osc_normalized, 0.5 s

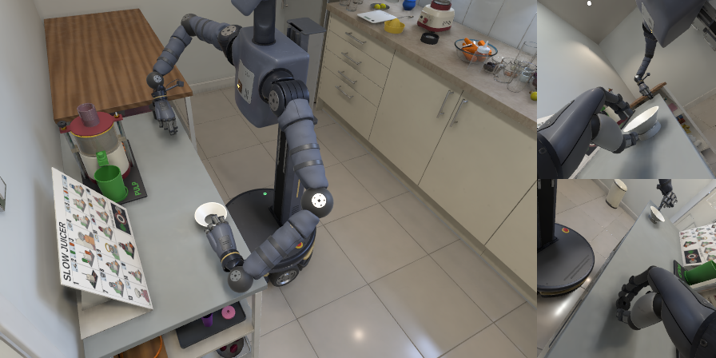R 355 -292 774, 0 0 -100, -1 100 0, 19, tips 14 29 125, 24 61 126, 6 63 125, -10 40 62, -21 39 56. L 364 340 803, 0 -81 -59, 0 59 -81, 30, tips 15 -24 124, 23 -69 126, 6 -69 125, -10 -40 66, -21 -39 60. Base. Camera 560 1033 1718, -34 -63 -69, -90 44 4

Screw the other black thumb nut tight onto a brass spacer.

[0.176, 0.106, 0.572, 0.013, 0.015, 0.259, 0.93, 0.009, 0.025, -0.005, 0.000, -0.008, -0.005, -0.003, -0.015, -0.005, 0.001, 0.006, -0.024, -0.005, 0.003, -0.017, 0.000, 0.000, 0.000, 0.000, 0.000, 0.000, 0.38, 0.000, 0.000, 0.000, 0.000, 0.000, 0.000, 0.000, 0.000, 0.000, 0.000, 0.000, 0.000, 0.000, 0.000, 0.000, 0.000, 0.000, 0.000]
